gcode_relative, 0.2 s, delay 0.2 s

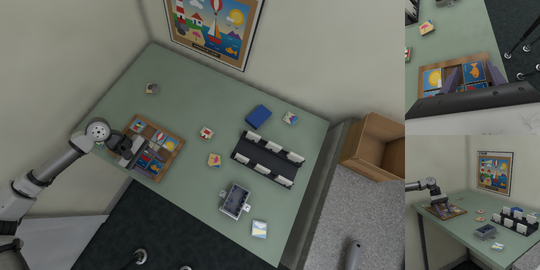R 636 53 878, -14 -68 -72, -98 20 0, 61. Base. Camera 553 -167 1561, 34 12 -93, 31 -95 -1

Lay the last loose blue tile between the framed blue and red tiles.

G91 G1 X0.2 Y-0.1 Z3.3 A0.0 B0.0 C0.0 S51.6
